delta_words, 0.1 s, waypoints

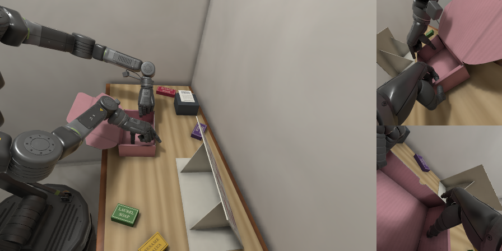R -58 648 599, 32 93 -16, 94 -30 14, 68, tips 16 -9 122, 15 105 124, 6 44 75, -10 40 66, -22 39 60. L -109 661 790, -1 100 -7, -12 6 99, 1, tips 19 -34 105, 19 -55 107, 7 -45 63, -10 -42 56, -22 -41 51. Base. Camera 716, 12 65 75, 98 -19 0

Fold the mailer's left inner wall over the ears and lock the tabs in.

R down 5 away 5 tipnear 2 ccw 3 tipright 4 close 2t498502500i500500500m500500501r501500500l500500500 L left 2 down 14 away 4 tipleft 1 close 1t500490494i503519488r500500500l501501501 B500500500
